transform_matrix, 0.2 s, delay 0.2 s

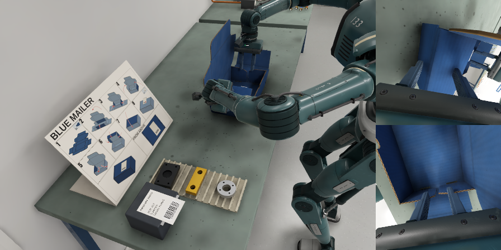R 478 -116 85, 1 13 -99, 100 -1 0, 38. L 479 137 91, 0 -72 -70, -1 -70 72, 64. Base. Camera 195 972 773, 37 -65 -67, -91 -40 -11
right matrix: 0.007 1.000 0.006 0.478 0.991 -0.008 0.134 -0.116 0.135 0.005 -0.991 0.085; gripper: 0.038
left matrix: 1.000 -0.007 0.004 0.479 -0.003 -0.697 -0.717 0.137 0.008 0.717 -0.697 0.091; gripper: 0.064
base: 0.000 0.000 0.000

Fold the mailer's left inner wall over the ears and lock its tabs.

right matrix: 0.009 1.000 -0.003 0.478 0.991 -0.008 0.133 -0.117 0.133 -0.004 -0.991 0.077; gripper: 0.039
left matrix: 0.997 -0.044 0.070 0.478 -0.004 -0.870 -0.493 0.118 0.083 0.491 -0.867 0.086
